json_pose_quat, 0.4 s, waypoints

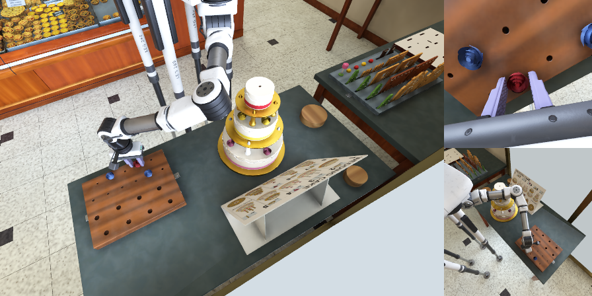R 271 -501 49, 2 1 -100, -60 -80 -2, 34. Base. Camera 844 -515 825, -42 35 -84, 67 74 -3
{"arm": {"position": [0.271, -0.501, 0.049], "rotation": [0.006, -0.949, 0.316, -0.007], "gripper": 0.034}, "base": [0.000, 0.000, 0.000]}

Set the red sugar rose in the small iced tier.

{"arm": {"position": [0.271, -0.501, 0.051], "rotation": [0.008, -0.949, 0.316, -0.005], "gripper": 0.026}}
